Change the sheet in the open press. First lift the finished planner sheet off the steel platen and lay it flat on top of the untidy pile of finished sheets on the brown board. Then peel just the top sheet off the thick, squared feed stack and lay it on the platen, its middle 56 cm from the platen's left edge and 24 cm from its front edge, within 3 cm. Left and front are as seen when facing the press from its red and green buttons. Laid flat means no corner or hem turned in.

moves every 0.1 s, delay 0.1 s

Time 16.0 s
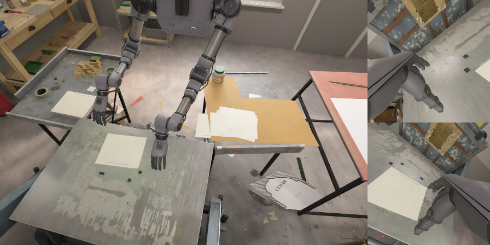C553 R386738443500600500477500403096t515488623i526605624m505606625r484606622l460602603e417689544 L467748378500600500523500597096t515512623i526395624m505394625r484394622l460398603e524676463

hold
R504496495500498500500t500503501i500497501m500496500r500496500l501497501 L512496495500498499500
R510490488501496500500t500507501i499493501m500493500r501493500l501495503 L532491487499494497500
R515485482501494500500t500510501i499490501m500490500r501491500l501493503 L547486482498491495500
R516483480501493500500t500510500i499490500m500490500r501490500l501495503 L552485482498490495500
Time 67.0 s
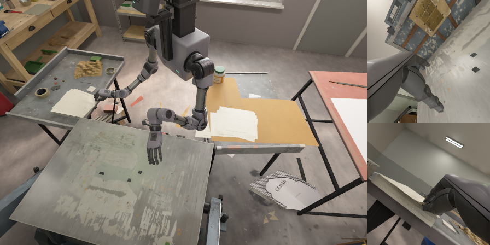C553 R327791529421561494439421496000t515538625i521550626m505550627r489547622l472549609e437750580 L464747383518595473523523595096t515512623i526395624m505394625r484394622l460398603e526752443

hold
R500498500
R498486499
R496473499
R494465500
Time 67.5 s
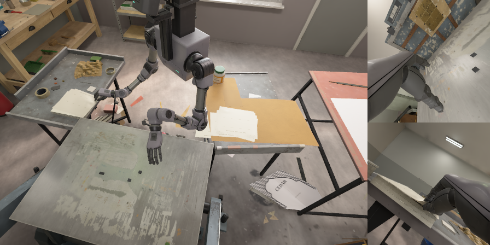C553 R327789529421561494439421496000t515538625i521550626m505550627r489547622l472549609e437750581 L464747383518595473523523595096t515512623i526395624m505394625r484394622l460398603e526752443

R493463501
R493464500
R492462499
R490460499
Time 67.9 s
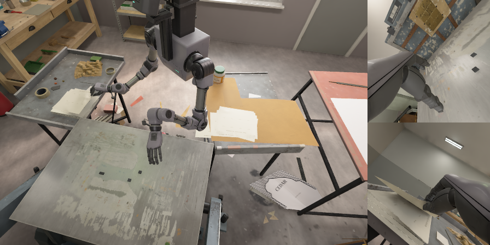C553 R324775529422562494438421496000t515538625i521550626m505550627r489547622l472549609e436749585 L464747383518595473523523595096t515512623i526395624m505394625r484394622l460398603e526752443

R488458499
R485456499
R483454499
R481454498
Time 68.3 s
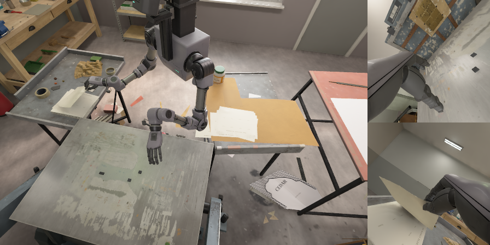C553 R318755528422562494438421496000t515538625i521550626m505549627r489547622l472549609e430746587 L464747383518595473523523595096t515512623i526395624m505394625r484394622l460398603e526752443

R480456497
R477457494500502501500
R474460491500503501500
R471464488500503502500
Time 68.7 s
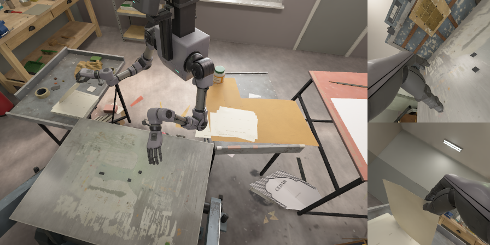C553 R311739527421561494439421496000t515538625i521550626m505549627r489547622l472549609e423744584 L464747383518595473523523595096t515512623i526395624m505394625r484394622l460398603e526752443

R468467486500503502500
R467468485500504502500
R466467484500504502500
R466468484500503502500
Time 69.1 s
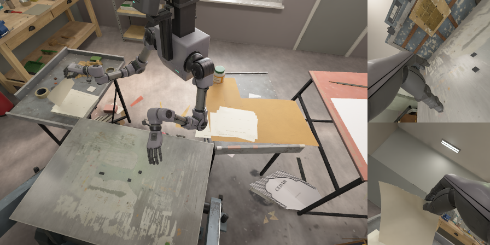C553 R296723521420560499440420499000t515538625i521550626m505549627r489547622l472549609e409742566 L464747383518594473523523595096t515512623i526395624m505394625r484394622l460398603e526752443

R466468485500503502500
R466467485500503502500
R469470485500503501500
R480481490
